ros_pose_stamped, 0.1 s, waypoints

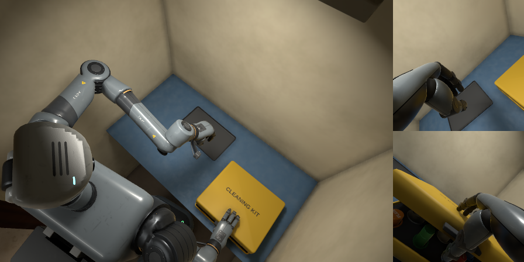R 231 -340 110, 49 -8 -87, 86 -13 49, 90, tips 17 -7 124, 28 100 125, 6 100 124, -17 100 121. L 445 -107 365, 0 0 -100, -93 36 0, 18, tips 17 -29 123, 25 -64 125, 6 -64 125, -13 -40 67. Camera 102 -263 1261, 37 21 -91, 50 -87 0
right_pose: {position: {x: 0.2313, y: -0.3404, z: 0.1104}, orientation: {x: 0.733, y: 0.631, z: 0.166, w: 0.195}}
right_gripper: {position: 0.0902}
right_thumb: {thumb_x: 0.0168, thumb_y: -0.0069, thumb_z: 0.1237}
right_index: {index_x: 0.0284, index_y: 0.0996, index_z: 0.1248}
right_middle: {middle_x: 0.0056, middle_y: 0.1001, middle_z: 0.1244}
right_ring: {ring_x: -0.0173, ring_y: 0.0997, ring_z: 0.1214}
left_pose: {position: {x: 0.4447, y: -0.1071, z: 0.3648}, orientation: {x: -0.567, y: 0.824, z: 0.000, w: 0.001}}
left_gripper: {position: 0.0180}
left_thumb: {thumb_x: 0.0167, thumb_y: -0.0294, thumb_z: 0.1234}
left_index: {index_x: 0.0250, index_y: -0.0638, index_z: 0.1246}
left_middle: {middle_x: 0.0056, middle_y: -0.0639, middle_z: 0.1246}
left_ring: {ring_x: -0.0131, ring_y: -0.0398, ring_z: 0.0671}

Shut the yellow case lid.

right_pose: {position: {x: 0.2286, y: -0.3397, z: 0.1064}, orientation: {x: 0.736, y: 0.627, z: 0.168, w: 0.193}}
right_gripper: {position: 0.0901}
right_thumb: {thumb_x: 0.0168, thumb_y: -0.0063, thumb_z: 0.1238}
right_index: {index_x: 0.0284, index_y: 0.0996, index_z: 0.1238}
right_middle: {middle_x: 0.0056, middle_y: 0.0997, middle_z: 0.1246}
right_ring: {ring_x: -0.0175, ring_y: 0.0996, ring_z: 0.1213}
left_pose: {position: {x: 0.4452, y: -0.1075, z: 0.3641}, orientation: {x: -0.567, y: 0.824, z: 0.000, w: 0.001}}
left_gripper: {position: 0.0187}
left_thumb: {thumb_x: 0.0168, thumb_y: -0.0285, thumb_z: 0.1233}
left_index: {index_x: 0.0248, index_y: -0.0638, index_z: 0.1246}
left_middle: {middle_x: 0.0056, middle_y: -0.0641, middle_z: 0.1245}
left_ring: {ring_x: -0.0134, ring_y: -0.0398, ring_z: 0.0672}
